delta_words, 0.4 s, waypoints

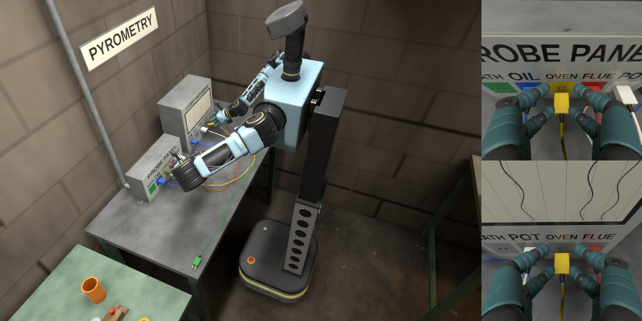R -174 1055 1392, -73 61 31, 39 0 92, 33, tips 19 -24 131, 19 24 131, -19 18 131, -19 -17 131. L -338 1056 1010, -72 62 33, 41 0 91, 32, tips 19 24 131, 19 -24 131, -19 -18 130, -19 18 130. Base. Camera 1988, -1 70 71, 100 1 0

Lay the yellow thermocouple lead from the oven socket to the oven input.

R left 9 away 4 close 1i500500500m500477490r500523490 L left 9 up 1 away 4 close 1i500500500m500523490r500477490 B500500500
